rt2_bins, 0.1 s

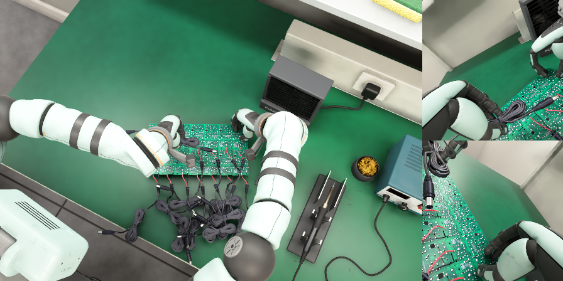R 736 -202 32, -14 11 -98, 57 82 0, 16, tips 13 25 104, 18 53 105, 3 54 105. L 631 -92 100, 7 -17 -98, -91 -41 0, 9, tips 13 -26 105, 18 -47 106, 4 -48 105. Camera 341 -314 1040, 32 15 -94, 46 -89 1

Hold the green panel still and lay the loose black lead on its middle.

0 128 128 128 128 128 128 192 128 128 128 128 128 128 128 128 128 136 123 119 128 129 133 255 128 128 128 128 128 128 128 128 128
